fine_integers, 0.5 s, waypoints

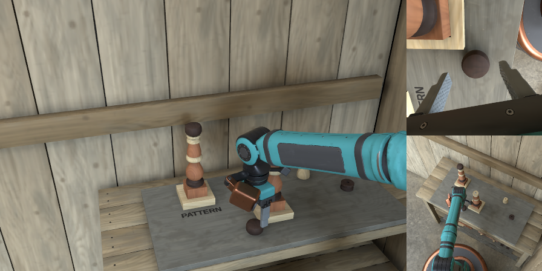R 388 312 860, 3 -3 -100, -81 -58 0, 74. Camera -521 342 1602, 87 11 -48, 11 -99 -2
38789,31166,86029,27785,-14296,572,7356

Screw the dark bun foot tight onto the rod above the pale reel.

38644,30965,81771,27895,-14474,50,7356
